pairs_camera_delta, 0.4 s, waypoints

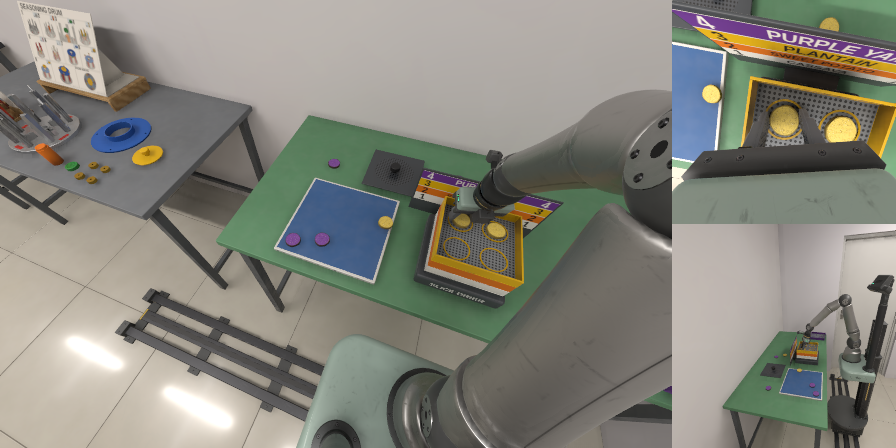R 328 -21 672, 3 30 95, 100 8 -5, 43. Base. Camera 687, 0 -56 -83

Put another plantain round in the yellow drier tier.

position x=-1 y=+0 z=+0 grip=+12
